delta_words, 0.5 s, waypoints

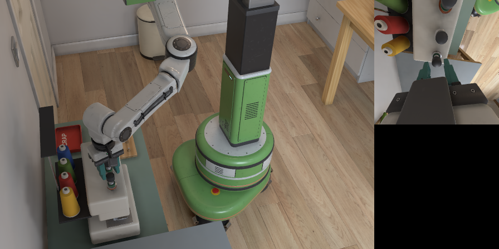R -239 1095 946, 0 100 0, 82 0 57, 36. Base. Camera 2128, 0 69 73, 100 0 0

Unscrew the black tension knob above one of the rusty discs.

R down 22 tipaway 0 B500500500
